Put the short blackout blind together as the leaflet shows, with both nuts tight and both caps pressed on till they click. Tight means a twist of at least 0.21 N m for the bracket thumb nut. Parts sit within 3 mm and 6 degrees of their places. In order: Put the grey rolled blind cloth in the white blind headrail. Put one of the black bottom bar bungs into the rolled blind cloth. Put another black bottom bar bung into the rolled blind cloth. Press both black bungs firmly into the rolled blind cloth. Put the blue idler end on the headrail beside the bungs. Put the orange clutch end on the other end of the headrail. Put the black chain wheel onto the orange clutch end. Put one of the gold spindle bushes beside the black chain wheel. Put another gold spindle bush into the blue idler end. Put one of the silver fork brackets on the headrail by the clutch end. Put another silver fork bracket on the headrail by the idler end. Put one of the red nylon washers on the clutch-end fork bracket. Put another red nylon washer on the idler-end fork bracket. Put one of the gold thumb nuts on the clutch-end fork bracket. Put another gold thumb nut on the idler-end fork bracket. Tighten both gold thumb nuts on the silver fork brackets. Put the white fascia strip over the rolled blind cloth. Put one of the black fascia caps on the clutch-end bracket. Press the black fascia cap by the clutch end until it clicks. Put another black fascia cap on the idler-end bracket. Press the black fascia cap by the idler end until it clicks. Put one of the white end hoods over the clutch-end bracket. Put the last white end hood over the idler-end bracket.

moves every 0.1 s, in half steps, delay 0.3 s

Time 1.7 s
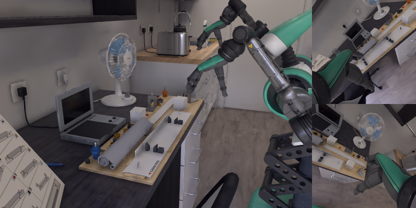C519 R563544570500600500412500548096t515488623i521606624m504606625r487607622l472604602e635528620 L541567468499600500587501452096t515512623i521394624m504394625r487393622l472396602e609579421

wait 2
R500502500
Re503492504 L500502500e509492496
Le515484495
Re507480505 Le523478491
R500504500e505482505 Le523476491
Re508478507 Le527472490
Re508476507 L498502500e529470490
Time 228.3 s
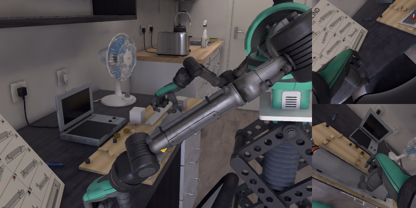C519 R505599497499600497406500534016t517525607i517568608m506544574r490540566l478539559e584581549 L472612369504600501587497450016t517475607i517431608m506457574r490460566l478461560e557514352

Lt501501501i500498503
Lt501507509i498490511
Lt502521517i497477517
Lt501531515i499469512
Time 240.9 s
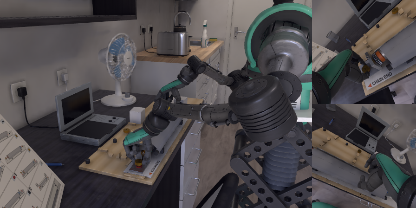C519 R508599506494598482406501535016t517525607i517568608m506544574r490540566l478539559e596582559 L483618441501600499589498454012t516473624i515437625m507455563r490457556l478458551e545542360

L500498502502570500500
L502498502502556500500e486508511
L503498504502530500500
hold
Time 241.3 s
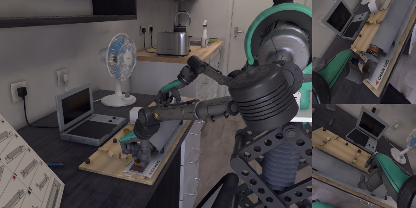C519 R509599506494598482406501535016t517525607i517568608m506544574r490540566l478539559e596582559 L483618440500600500554500416012t517473624i515437625m507455563r490457556l478458551e544538359

Lt499487497
hold
Rt500500501i500501502
Rt500495508i498509510
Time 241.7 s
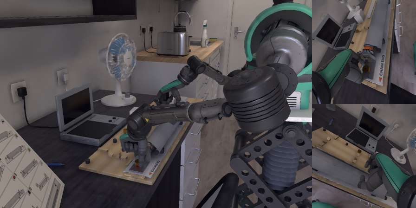C519 R508599506494598482406501535016t517525607i517568608m506544574r490540566l478539559e596582559 L483618440500600500532500405012t517473624i516437625m507455563r490457556l478458551e542539361

Rt500482516i497522516 L500498500
Rt499470515i498529513
Rt500471508i500523506
Rt499480501i501513500
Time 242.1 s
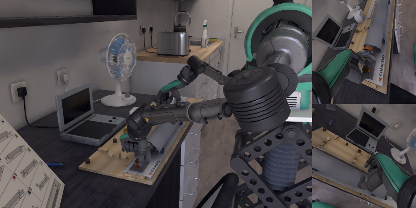C519 R508599506494598482406501535019t517524609i516571612m506544574r490540566l478539559e596582559 L483618441500600500532500405013t515474624i516438625m507455563r490457556l478458551e542539361

Rt498491499i501506499
hold
hold
Rt500505501i500493501 Lt500493498i501506498
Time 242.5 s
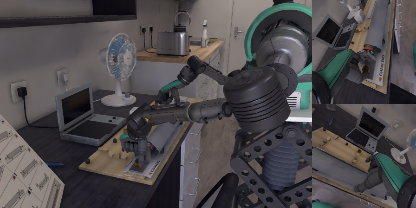C519 R508599506494598482406501535067t517491624i515603625m506544574r490540566l478539559e596582559 L483618441500600500532500405013t515474624i516438625m507455563r490457556l478458551e542539361

Rt500511501i500488501 Lt500501500i500501500
Rt500516501i500489501 Li500499500
Rt500513500i500489500 Lt500501500i500498500
Rt500512500i500488500 Lt500502500i500498500
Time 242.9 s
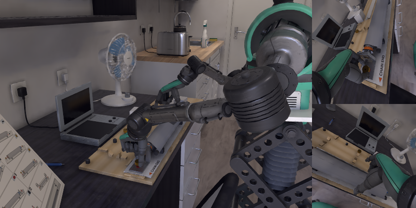C519 R508599506494598482406501535069t515489623i515603625m506544574r490540566l478539559e596582559 L483618441500600500532500405013t515474624i516437625m507455563r490457556l478458551e542539361

Rt500513500i500488500 Lt500502500i500497500
Rt500513500i500488500 Lt500504500i500493500m500501504r500502503l501501503
Rt500502500i500498500 Lt500502500i500492500m500502507r500501503l500501503
Rt500505499i500494499m500500498r500500497l501500498 Lt499500500i500493500m500502507r500502506l501502506
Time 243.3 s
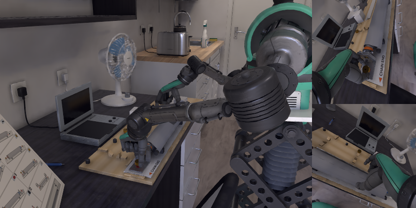C519 R508599506494598482406501535044t515506624i515586625m506544574r490540566l478539559e596582559 L483618441500600500532500405016t515476624i516435625m507455563r490457556l478458551e542539361

Rt500501500i500496500m499500500r499500500l501500500 Lt500499500i500495500m500500506r500500504l500501503
Rt500503500m500500501 Li499497500m500499505r500500503
Rt500500501i500499500m500500501r500500501 Lr500500502l500500502
Rt500506499i500495499m500500499r500500499l500500499 Li499499500r500500502
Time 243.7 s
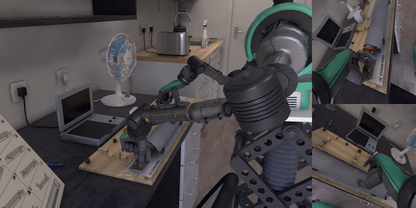C519 R508599506494598482406501535030t515515624i515578625m506544574r491540566l479539559e596582559 L483618440500600500532500405022t515479624i515428625m507457569r490458560l478460554e542539361

Rt500501500i500499500m500501500r501500500l500500501 Lr500500502
R492502502500496500500t500504500i500496500m500500499r500500499l500500499 L500492502i500501500r500500502l501500502
R478504505502490500500t500499500i500502500m500500501r500500501l500500501 L500482502
R457506509504482501500i500502500 L500470500i501502500r500501501
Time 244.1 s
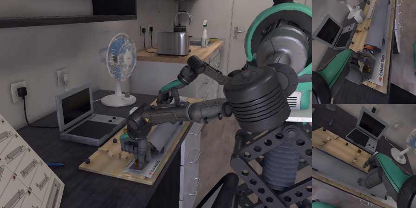C519 R508599506494598482406501535024t515519624i515573625m506543574r490540566l479539559e596582559 L483618440500600500532500405022t515478624i514426625m507457574r490459563l478461557e542539361

R437510511506474501500 L500464500
R422512510508468500500 L500470500
R418512509508466500500 Li500501500
R420516507508464500500
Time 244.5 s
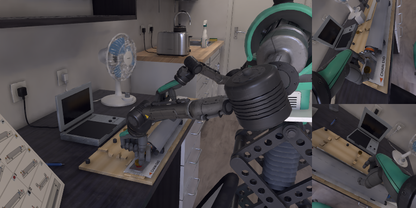C519 R504600507495598483404500528022t515520624i515572625m506543574r490540566l479539559e594581559 L483615441500600500532500405022t515478624i515427625m507456574r490459565l479461559e543537360

R421520504508464500500 L500500500
R423526504509466502500
R425532504509466502500
R431540504509466502500
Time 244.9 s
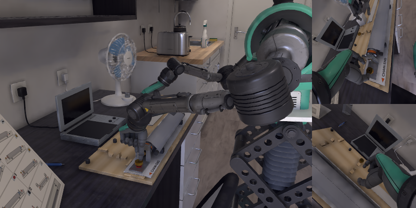C519 R488603509499599488400500505024t515520624i515573625m506544574r490540566l479539560e583576559 L483611441500600500532500405021t515478624i515428625m507456574r490460566l479461559e543535360

R438544505508468500500
R452542506506474501500
R466530505504480501500
R482518504
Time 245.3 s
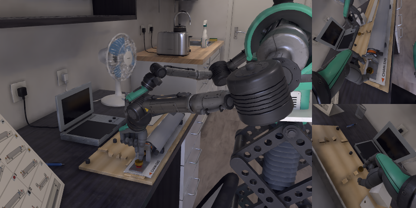C519 R473609509501600494402500480024t515520624i515574625m506544574r490540566l479539560e572570554 L483611441500600500532500405021t515478624i515428625m507456574r490460566l479461559e543536360

R492508502502496502500
hold
hold
hold
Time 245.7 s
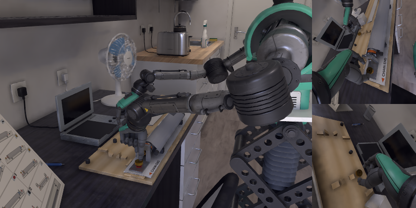C519 R465616510502600498406501466024t515520624i515574625m506544574r490540566l479539560e566567550 L483611441500600500532500405021t515478624i515428625m507456574r490460566l479461559e543536360

hold
R502508500
R502516498
R501524496500498502500
R500526498
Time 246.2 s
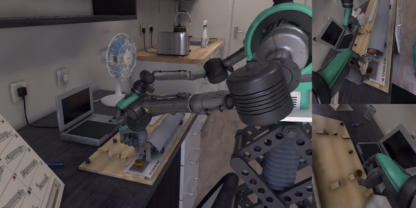C519 R465616510501600498406501466024t515520624i515574625m506544574r490540566l479539560e566567549 L483611441500600500532500405021t515478624i515428625m507456574r490460566l479461559e543536360

R502522500
R500512500
hold
R500502500
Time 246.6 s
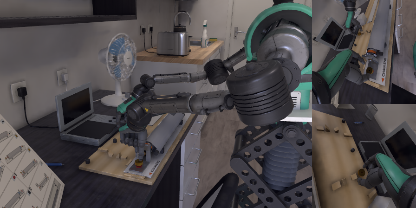C519 R465621510501600499406500465024t515520624i515574625m506544574r490540566l479539560e567568548 L483611441500600500532500405021t515478624i515428625m507456574r490460566l479461559e543536360

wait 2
Rt500504500i500496500
hold
Rt500504500i500496500
Rt500503500i500496500
Rt500503500i500496500
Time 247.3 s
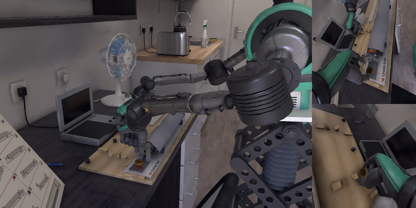C519 R465622510501600499406500465023t515520624i515573625m506544574r490540566l479539560e567568548 L483611441500600500532500405021t515478624i515428625m507456574r490460566l479461559e543536360

Rt500503500i500496500
Rt500503500i500496500
Rt500503500i500496500
Rt499503500i499500500
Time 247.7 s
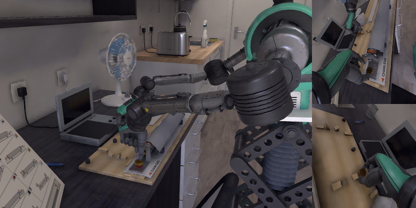C519 R465622510501600499406500465015t515525624i516567625m506544574r490540566l479539560e567568548 L483611441500600500532500405021t515478624i515428625m507456574r490460566l479461559e543536360

Rt500502500i500496499
Rt500508498i501491497m500500498r500500497l500500498
Rt501513497i502486496m500500497l501500497
R502492500t501513496m500500497r500500497
R502480500t501514496i502486496m500500497r500500497l501501497
R515464505m500500497r500500497e507494525 L500498500
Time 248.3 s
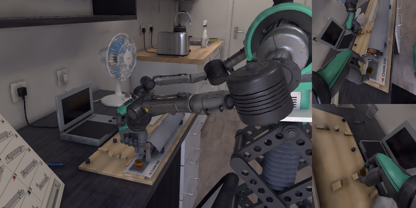C519 R465622510501600499406500465012t515528624i515565625m506544574r490540566l479539559e567568548 L483611441500600500532500405021t515478624i515428625m507456574r490460566l479461559e543536360

R535450511m500500497r500500497l500500498
R559444520m500500497r500500497l500500498
R578444529
R586446539m500500497r500501497l500501498
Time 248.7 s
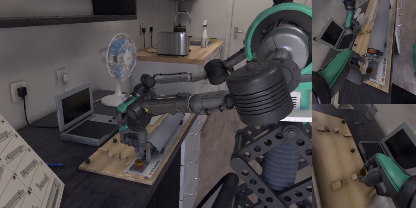C519 R466619510501600499406500465010t515528624i515564625m506544570r490540561l479540555e567568550 L483611441500600500532500405021t515478624i515428625m507456574r490460566l479461559e543536360

R588450547
R585452554m500500497l500501498
R580454561r499501499
R576460568
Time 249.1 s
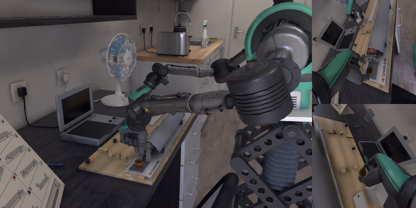C519 R480607516500600499406499465010t515528624i515564625m506544567r490540558l479540553e578569563 L483611441500600500532500405021t515478624i515428625m507456574r490460566l479461559e543535360

R573466577m500501499r499501499l500501499
R569474584
R564484589
R560496592502498498500
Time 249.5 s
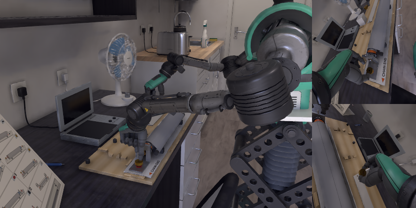C519 R497598528500600499406499465010t515528624i515564625m507544564r490541557l478541551e593567576 L483611441500600500532500405021t515478624i515428625m507456574r490460566l479461559e543535360

R558510590
R556528582
R554548570
R552560550
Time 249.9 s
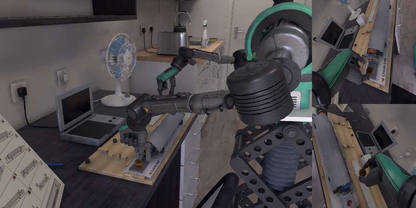C519 R510595546500600499406500465011t515528624i515564625m507545563r490542556l478542551e610560587 L483611441500600500532500405021t515478624i515428625m507456574r490460566l479461559e543535360

R547564527
R538556506
R526540497
R513522495
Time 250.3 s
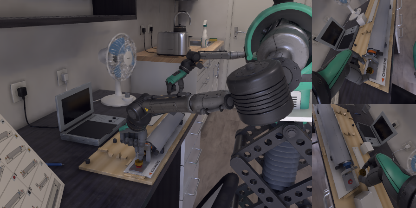C519 R521604561500600499406500465011t515528624i515564625m507545563r490542556l478542551e625552591 L483611441500600500532500405021t515478624i515428625m507456574r490460566l479461559e543535360

R506508499
R502502500
hold
hold
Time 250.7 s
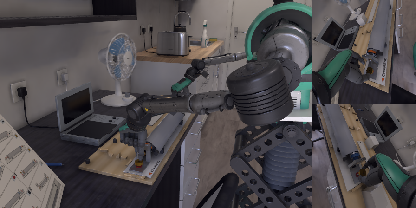C519 R527613561500600499406500465011t515528624i515564625m507545563r490542556l478542551e629550591 L483611441500600500532500405021t515478624i515428625m507456574r490460566l479461559e543535360

hold
R498502500
R498506500502500500500
R498512500
R498514500502500500500
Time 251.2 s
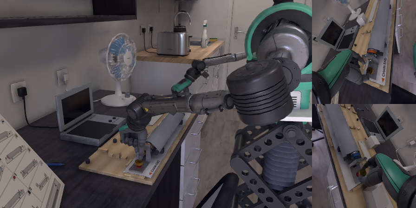C519 R527613561501600499406500465011t515528624i515564625m507545563r490542556l478542551e629550591 L483611441500600500532500405021t515478624i515428625m507456574r490460566l479461559e543535360

R498516502502500500500
R500514500
R500512500
R500510500
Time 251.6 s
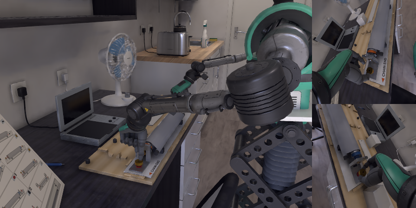C519 R526616562501600500406501465011t515528624i515564625m507545563r490542556l478542551e629551591 L483611441500600500532500405021t515478624i515428625m507456574r490460566l479461559e543535360

hold
hold
R500500500
hold
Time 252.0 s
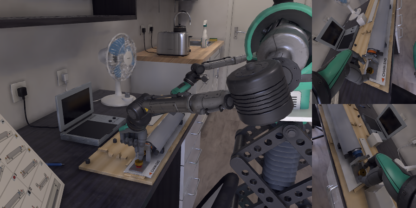C519 R526618562501600501406501465011t515528624i515564625m507545563r490542556l478542551e628553590 L483611441500600500532500405021t515478624i515428625m507456574r490460566l479461559e543535360

hold
R502500498500538500500e512522487
R500502498502576500500
R500500498502596500500
R500500500502598500500
R500500500502600500500
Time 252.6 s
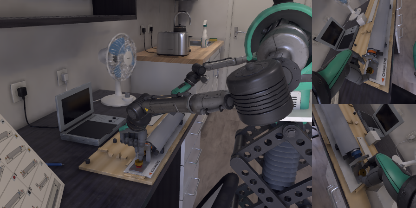C519 R526619562502600501402502481011t514528624i515564625m507545563r490542556l478542551e629554589 L483611441500600500532500405021t515478624i515428625m507456574r490460566l479461559e543536360

R500500500502600500500
R500500500502600500500
R500500500504594499500t504514496i502487496r500501500
R502498500504560499500
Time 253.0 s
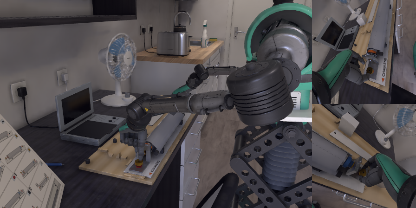C519 R526619562503600500412502548011t514529624i515564625m507545563r490542556l478542551e629568580 L483611441500600500532500405021t515478624i515428625m507456574r490460566l479461559e543536360

R502498498502524498500
hold
hold
R500500498500500500500t501510498i501490498
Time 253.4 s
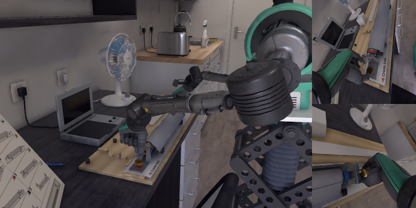C519 R526619562503600500448502585011t515529624i515564625m507545563r490543556l478542551e620581567 L483611441500600500532500405021t515478624i515428625m507456574r490460566l479461559e543536360

Rt500503499i500496499
Rt500499500i500501500
Rt500498500
Rt501498500i501501500
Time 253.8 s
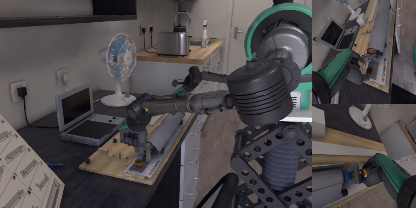C519 R526619562503600499448502586011t515529624i515565625m507545563r490543556l478542551e619582566 L483611441500600500532500405021t515478624i515428625m507456574r490460566l479461559e543536360

Rt500497500i500502500
Rt500496500i500503500
Rt500497500i500503500
Rm500499504r500498502l500499501
Rt500499500m500500506r500498506l501498505
R500498502i500501500m500500506r500500505l500498504 L500498500
